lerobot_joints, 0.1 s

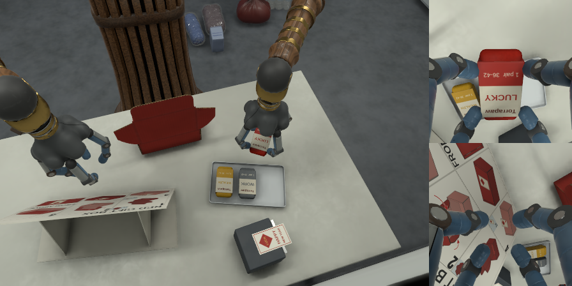R joints 44 36 -68 101 43 -105 -70, 658 -154 259, 3 15 -99, -30 94 13, 49, tips 0 -34 178, 34 0 179, 0 34 179, -34 0 179. L joints 69 48 -99 100 45 -89 -39, 603 335 153, 2 3 -100, -29 96 2, 78, tips 0 50 178, 48 0 178, 1 -48 178, -48 2 178. Torso joints 591. Base. Camera 1057 99 992, -48 9 -87, 18 98 0
{"right_j1.pos": 43.8, "right_j2.pos": 36.5, "right_j3.pos": -68.3, "right_j4.pos": 101.3, "right_j5.pos": 42.7, "right_j6.pos": -105.1, "right_j7.pos": -70.3, "right_grip.pos": 25, "right_thumb_x.pos": 0.0, "right_thumb_y.pos": -34.4, "right_thumb_z.pos": 178.4, "right_index_x.pos": 34.5, "right_index_y.pos": 0.0, "right_index_z.pos": 178.5, "right_middle_x.pos": 0.0, "right_middle_y.pos": 34.4, "right_middle_z.pos": 178.5, "right_ring_x.pos": -34.4, "right_ring_y.pos": 0.0, "right_ring_z.pos": 178.5, "left_j1.pos": 69.5, "left_j2.pos": 48.5, "left_j3.pos": -99.5, "left_j4.pos": 100.3, "left_j5.pos": 45.5, "left_j6.pos": -89.4, "left_j7.pos": -38.7, "left_grip.pos": 40, "left_thumb_x.pos": 0.0, "left_thumb_y.pos": 50.2, "left_thumb_z.pos": 177.7, "left_index_x.pos": 47.9, "left_index_y.pos": -0.5, "left_index_z.pos": 177.7, "left_middle_x.pos": 1.4, "left_middle_y.pos": -47.7, "left_middle_z.pos": 177.9, "left_ring_x.pos": -47.9, "left_ring_y.pos": 1.6, "left_ring_z.pos": 177.9, "t1.pos": 590.6, "forward.pos": 0.0, "left.pos": 0.0, "turn_left.pos": 0.0}

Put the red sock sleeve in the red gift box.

{"right_j1.pos": 43.7, "right_j2.pos": 36.5, "right_j3.pos": -68.3, "right_j4.pos": 101.2, "right_j5.pos": 42.7, "right_j6.pos": -105.1, "right_j7.pos": -70.3, "right_grip.pos": 25, "right_thumb_x.pos": 0.0, "right_thumb_y.pos": -33.8, "right_thumb_z.pos": 177.8, "right_index_x.pos": 34.8, "right_index_y.pos": 0.0, "right_index_z.pos": 178.7, "right_middle_x.pos": 0.0, "right_middle_y.pos": 34.8, "right_middle_z.pos": 178.7, "right_ring_x.pos": -34.8, "right_ring_y.pos": 0.0, "right_ring_z.pos": 178.7, "left_j1.pos": 75.2, "left_j2.pos": 50.4, "left_j3.pos": -104.5, "left_j4.pos": 109.1, "left_j5.pos": 46.9, "left_j6.pos": -91.6, "left_j7.pos": -40.7, "left_grip.pos": 33, "left_thumb_x.pos": 0.0, "left_thumb_y.pos": 41.3, "left_thumb_z.pos": 174.6, "left_index_x.pos": 36.9, "left_index_y.pos": 6.1, "left_index_z.pos": 174.6, "left_middle_x.pos": -4.5, "left_middle_y.pos": -35.9, "left_middle_z.pos": 174.1, "left_ring_x.pos": -35.8, "left_ring_y.pos": -3.3, "left_ring_z.pos": 174.7, "t1.pos": 590.4, "forward.pos": 0.2, "left.pos": 0.0, "turn_left.pos": 0.0}
